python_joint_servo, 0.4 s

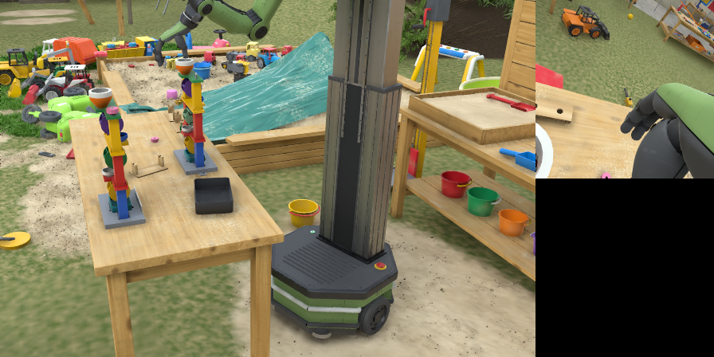R joints 8 28 111 -94 50, 484 -360 332, 0 0 -100, 67 -74 0, 67, tips 9 6 124, 22 88 126, 4 88 126, -12 88 122. Torso joints 895. Base. Camera 1551 1248 776, -62 -66 -42, -73 68 1
arm.servo_j([0.136, 0.482, 1.942, -1.646, 0.870])
arm.gripper.move(0.067)
arm.move_thumb(0.009, 0.006, 0.124)
arm.move_index(0.022, 0.088, 0.126)
arm.move_middle(0.004, 0.088, 0.126)
arm.move_ring(-0.012, 0.088, 0.122)
torso.move(0.895)
base.move(0.000, 0.000, 0.000)

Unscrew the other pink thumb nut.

arm.servo_j([0.191, 0.437, 1.890, -1.609, 0.770])
arm.gripper.move(0.066)
arm.move_thumb(0.017, 0.007, 0.124)
arm.move_index(0.021, 0.088, 0.126)
